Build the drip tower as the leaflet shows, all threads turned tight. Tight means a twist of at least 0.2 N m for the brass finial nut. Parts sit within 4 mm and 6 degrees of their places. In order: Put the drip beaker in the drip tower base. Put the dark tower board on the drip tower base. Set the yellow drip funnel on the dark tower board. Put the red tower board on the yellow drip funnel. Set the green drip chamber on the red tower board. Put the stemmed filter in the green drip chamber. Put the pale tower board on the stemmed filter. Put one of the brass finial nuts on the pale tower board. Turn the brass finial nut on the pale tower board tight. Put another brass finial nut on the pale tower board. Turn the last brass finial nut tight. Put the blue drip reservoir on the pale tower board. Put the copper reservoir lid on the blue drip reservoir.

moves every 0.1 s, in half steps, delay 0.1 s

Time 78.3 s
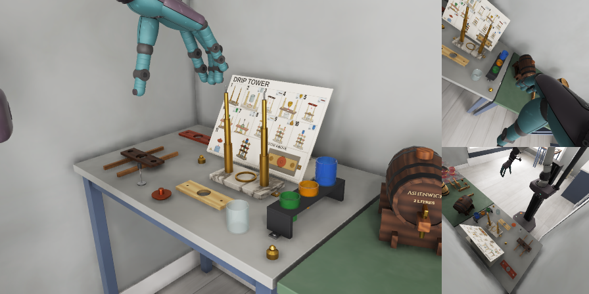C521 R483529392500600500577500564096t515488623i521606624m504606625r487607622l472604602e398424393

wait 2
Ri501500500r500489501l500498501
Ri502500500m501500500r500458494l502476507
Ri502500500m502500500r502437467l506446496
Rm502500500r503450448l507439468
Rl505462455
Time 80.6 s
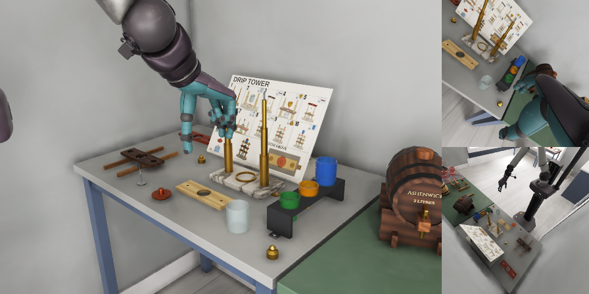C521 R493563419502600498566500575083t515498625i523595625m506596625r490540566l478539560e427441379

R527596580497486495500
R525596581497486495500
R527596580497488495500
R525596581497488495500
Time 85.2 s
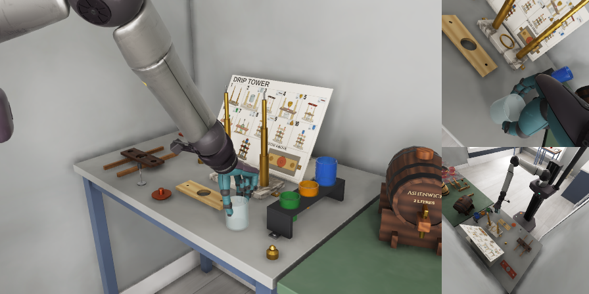C521 R506616457508600496551500586049t515511624i524575625m506575625r490541556l478541552e464496385

R491470598502514499500e514504553
R489470618502516499500e517508568
R486474627502518499500e517514579
R486478632501520497500e515518587
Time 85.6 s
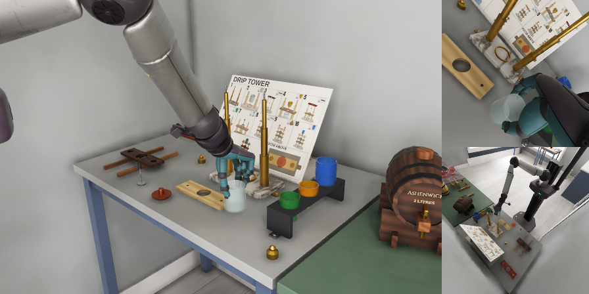C521 R505612472507600496557499582049t515511625i524575625m506575625r490543556l478542551e466497392

R487482629501520497500e512524594
R488488619502518499500e508524595
R490494603502516499500e503524588
R492496581500512500500e500520571
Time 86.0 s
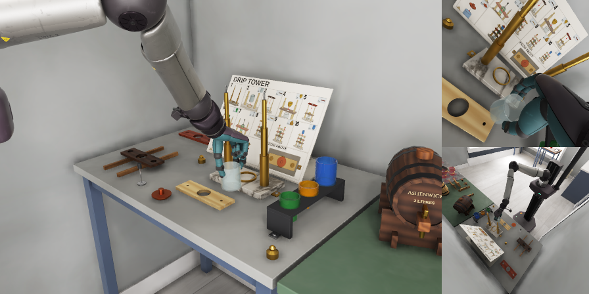C521 R503609494508600496566498575049t515511625i524575625m506575625r490543556l478542551e468500408

R493498556500508500500e498514553
R496500531
hold
hold
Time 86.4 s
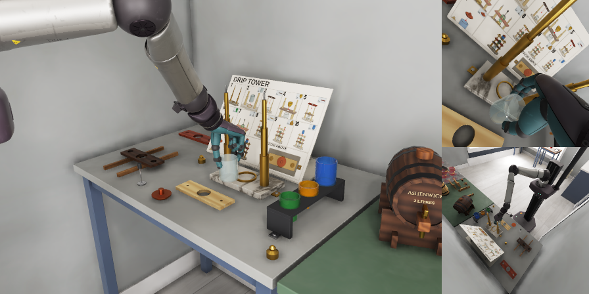C521 R502609506507600495571498571049t515511625i524575625m506575625r490543556l478542551e468503418

hold
hold
R500498500
R511498510
R523498521
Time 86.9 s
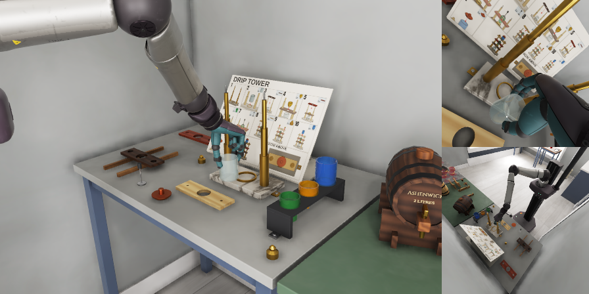C521 R502609506507600495571498571049t515511625i524575625m506575625r490543556l478542551e468503418

R536500534
R546502542e493516549
R547504548e492526555
R545506545e493528549
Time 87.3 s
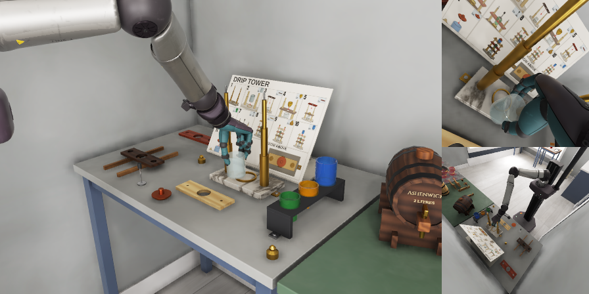C521 R508609512507600495571498571049t515511625i524575625m506575625r490543556l478542551e467504425

R533514534e492532543
R522520519e493532530
R510524508e496530519
R504518502e498522511
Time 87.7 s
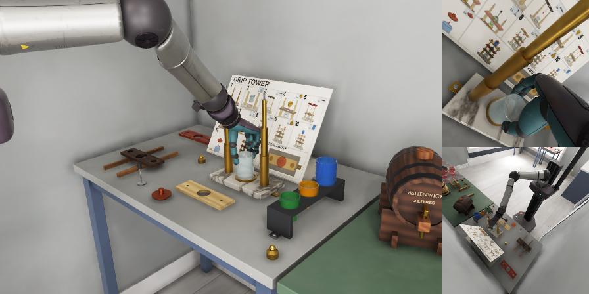C521 R514613518507600495571499571049t515511625i524575625m506575625r490543556l478542551e465509432

R500512500
hold
R499498498
hold
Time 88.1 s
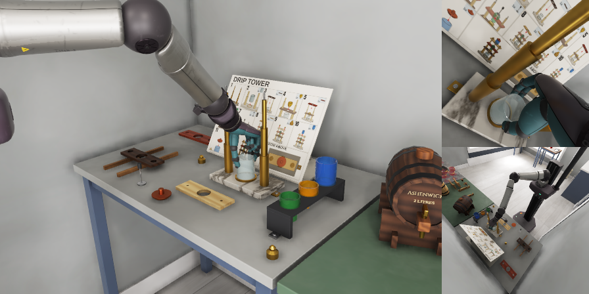C521 R515615519507600495571498571049t515511625i524575625m506575625r490543556l478542551e465511433

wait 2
R499498498
Rt501512499i499494499m500494499
R499496498t499500500i500499500m500499500
Rt500498500i500502500m500502500
R499494498t500496500i500504500m500504500
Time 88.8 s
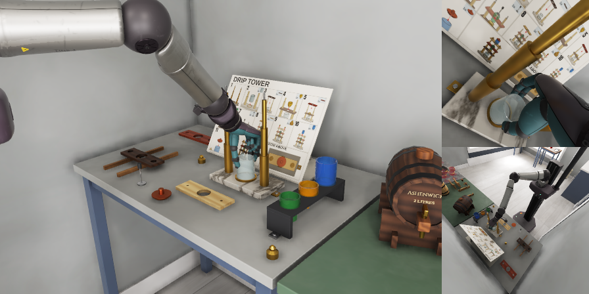C521 R515615518507600495571498571050t515510625i524575625m506575625r490543556l478542551e465511433

R499488498t500492500i500514500m500513500r500499502l500499501
R499476498t500484500i500521500m500521500r500497503l501497503
R494462499t500489500m500517500r500498506l501498505
R489450498500502500500t500496499i500508499r500499504
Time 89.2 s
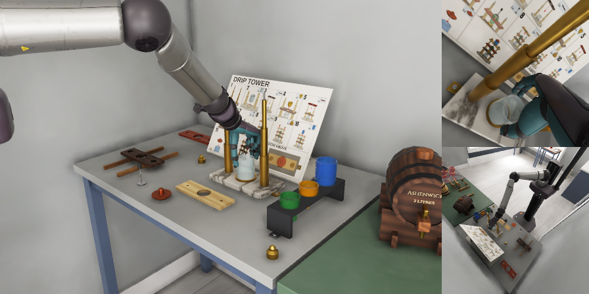C521 R515613518507600495571498571074t515500625i524589626m506589626r490542557l478540552e465510433

R476446492500504500500m500502500l500500502
R460448482500506500500r500500502l500501503
R440460469501508502500e504450465
R425476453502508503500r500500502e507464451
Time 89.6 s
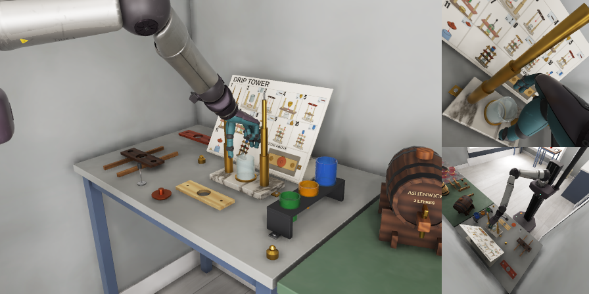C521 R512605518507600495572498569086t515496624i524597625m506598626r490541562l478539556e466502430

R414490450502508503500r500500502l500500501e507478451
R411502459502506503500r500500502e505490459
R408508485502504503500r500500502l500499501e503502482
R403514514e500514512
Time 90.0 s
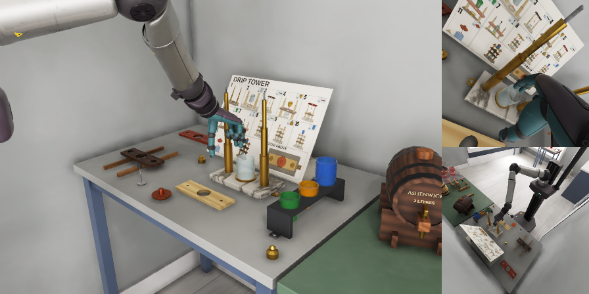C521 R498602510506600496575498566086t515496624i524597625m506598626r490541564l478540558e467497422

R396516542502500503500r500500501e497524537
R393516563502498503500l501500501e493526556
R395518573e488532571
R396518582501496502500e484534579
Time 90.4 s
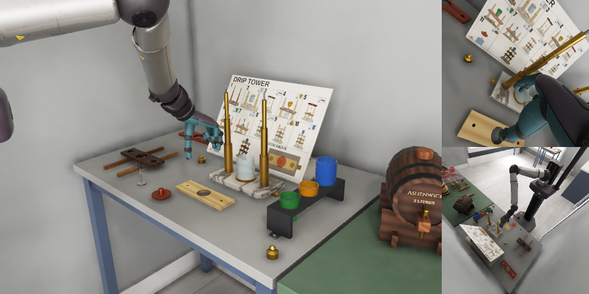C521 R481605515504600498576499565086t515496624i524597625m506598626r490540566l478539559e466500426

R399516587501496502500e477536588
R400516589502496503500e473538588
R400516589502496503500e464536593
R400518589e459538592
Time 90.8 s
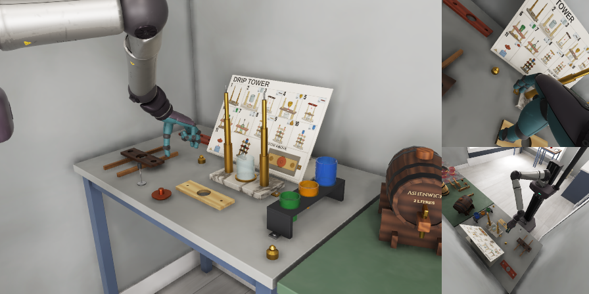C521 R464608530502600498574499567086t515496624i524597625m506598626r490541566l479539560e463506440

R402518588501496502500e453536591
R403516590504496502500e448536590
R406516590e443538586
R403518590503496501500
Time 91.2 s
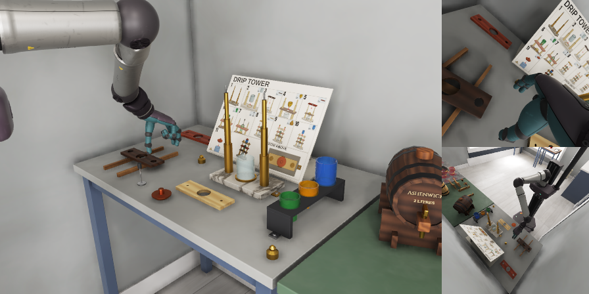C521 R447611546501600499573500569086t515496624i524597625m506598626r490541566l479539560e455512456

R408514586
R415512579500496500500
R432510564
R449508546
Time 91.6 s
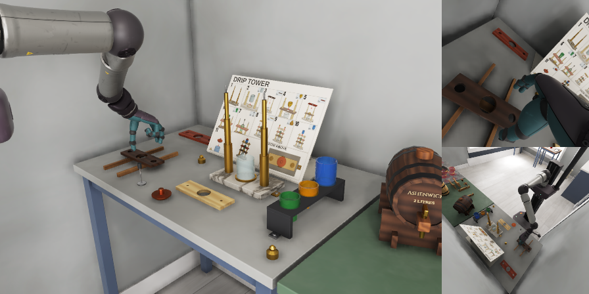C521 R430614562500600500571500570086t515496624i524597625m506598626r490541566l479539560e444517470

R468504527
R484500512e486516509
Re497512499
R499498498
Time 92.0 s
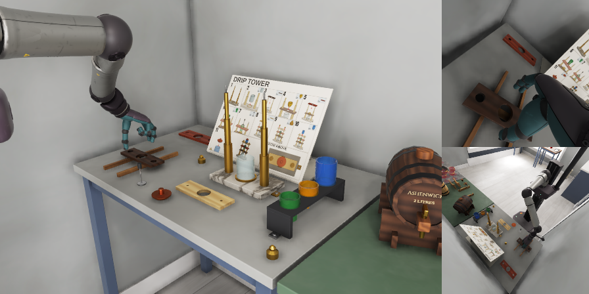C521 R423615568500600499571500570086t515496624i524597625m506598626r490541566l479539560e437520476

hold
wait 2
R501498497
R502498496
hold
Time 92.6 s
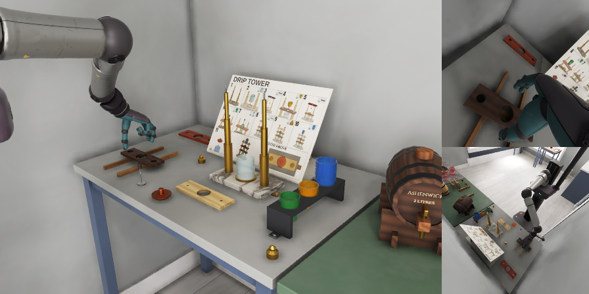C521 R423615569500600500571500570086t515496624i524597625m506598626r490541566l479539560e437521476

hold
hold
R500510496t500507500i500494500m500496499
R500522496
